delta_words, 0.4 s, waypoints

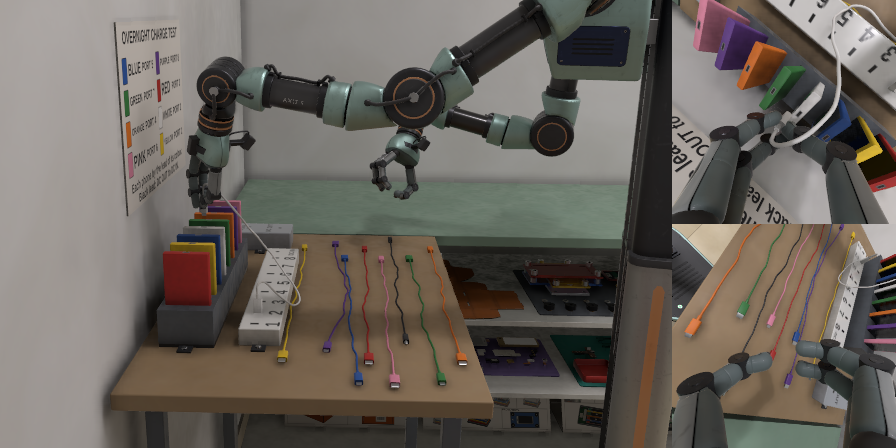R 128 399 1667, -30 79 -54, -75 -54 -38, 22, tips 0 -20 129, 12 19 130, -12 19 130. L -240 332 1320, -23 93 28, 50 36 -79, 0, tips 0 6 143, 12 -10 146, -12 3 143. Base. Camera 1398, 0 27 96, 100 -1 0

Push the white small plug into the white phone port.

R down 1 open 1t500499500i500501500m500500500 L down 3 near 4t500474483i500525487m500515491 B500500499
